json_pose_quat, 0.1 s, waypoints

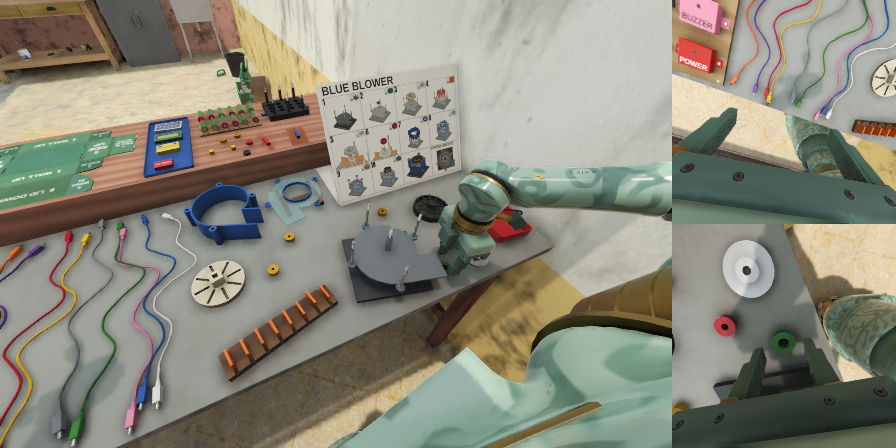R 307 -433 40, 0 0 -100, -94 34 0, 46. L 448 347 292, 0 0 -100, 0 -100 0, 110. Base. Head -31 47. Camera 146 -41 523, 58 -35 -73, -51 -86 0
{"right": {"position": [0.307, -0.433, 0.040], "rotation": [0.001, -0.573, 0.820, 0.001], "gripper": 0.046}, "left": {"position": [0.448, 0.347, 0.292], "rotation": [0.000, 1.000, 0.000, 0.000], "gripper": 0.110}, "base": [0.000, 0.000, 0.000], "head": [-0.541, 0.821]}

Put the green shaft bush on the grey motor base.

{"right": {"position": [0.307, -0.433, 0.016], "rotation": [0.003, -0.575, 0.818, -0.001]}, "head": [-0.523, 0.827]}
